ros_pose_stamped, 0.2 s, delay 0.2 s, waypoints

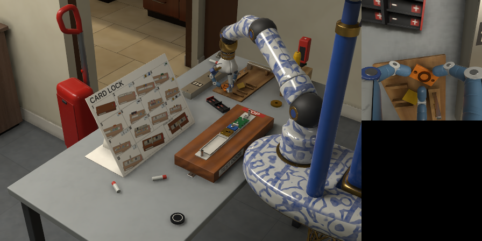R 562 -337 25, 0 -1 -100, 76 -64 0, 44, tips 0 -30 133, 26 15 133, -26 15 133. Base. Camera -417 1313 1151, 49 -66 -56, -80 -60 0
pose: {position: {x: 0.5620, y: -0.3367, z: 0.0248}, orientation: {x: 0.907, y: 0.422, z: -0.002, w: 0.003}}
gripper: {position: 0.0438}
thumb: {thumb_x: 0.0000, thumb_y: -0.0300, thumb_z: 0.1327}
index: {index_x: 0.0258, index_y: 0.0151, index_z: 0.1327}
middle: {middle_x: -0.0257, middle_y: 0.0152, middle_z: 0.1327}
base: {forward: 0.0000, left: 0.0000, turn_left: 0.000}

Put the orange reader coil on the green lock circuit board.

pose: {position: {x: 0.5622, y: -0.3367, z: 0.0155}, orientation: {x: 0.907, y: 0.422, z: -0.002, w: 0.004}}
gripper: {position: 0.0416}
thumb: {thumb_x: 0.0000, thumb_y: -0.0293, thumb_z: 0.1333}
index: {index_x: 0.0238, index_y: 0.0131, index_z: 0.1327}
middle: {middle_x: -0.0237, middle_y: 0.0132, middle_z: 0.1327}
base: {forward: 0.0003, left: -0.0003, turn_left: 0.000}
